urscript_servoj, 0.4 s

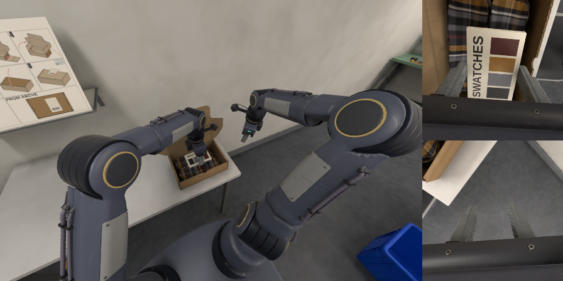R joints 56 7 37 104 -23 56 -56, 405 -396 162, 18 1 -98, 69 -71 12, 43. L joints -48 56 -4 70 -11 69 -39, 428 -160 113, 0 0 -100, -100 1 0, 70. Torso joints 413. Base. Camera 43 -37 665, 60 -30 -74, -45 -90 0
servoj([0.9739, 0.1162, 0.6453, 1.8076, -0.3937, 0.9805, -0.9765]) # right
rq_move(154) # right
servoj([-0.8458, 0.9836, -0.0696, 1.2274, -0.1970, 1.1957, -0.6806]) # left
rq_move(94) # left
set_torso([0.413])
set_base([0.000, 0.000, 0.0000])

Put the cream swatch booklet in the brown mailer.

servoj([-0.8260, 1.0454, -0.0715, 1.2696, -0.2075, 1.0911, -0.6745]) # left
rq_move(107) # left
set_base([0.000, 0.000, 0.0001])
